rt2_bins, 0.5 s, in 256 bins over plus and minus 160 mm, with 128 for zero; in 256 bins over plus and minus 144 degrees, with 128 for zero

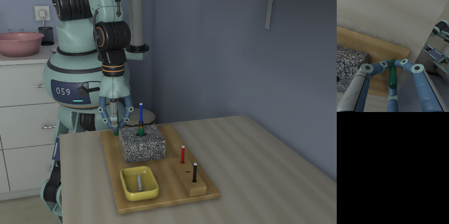R 295 256 45, 0 0 -100, -96 -27 0, 12, tips 0 -13 147, 12 7 147, -13 8 147. Base. Camera 1126 563 446, -91 -17 -38, -19 98 2

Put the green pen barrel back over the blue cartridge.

0 128 128 150 128 128 129 255 128 136 123 117 121 121 139 121 120 128 128 128
